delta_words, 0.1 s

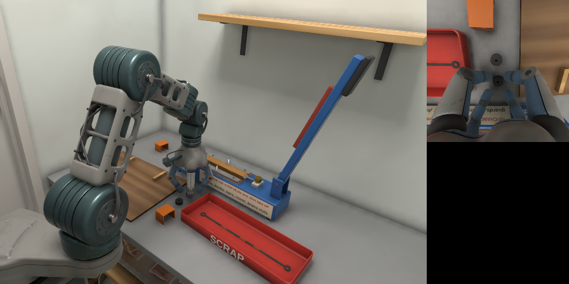R -42 553 782, 0 100 0, -8 0 100, 40, tips 0 -29 158, 29 0 157, 0 30 157, -29 0 158. Base. Camera 587, 3 44 90, 100 -6 0

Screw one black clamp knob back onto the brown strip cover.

R down 15 close 7t500504500i495500500m500496500r505500500
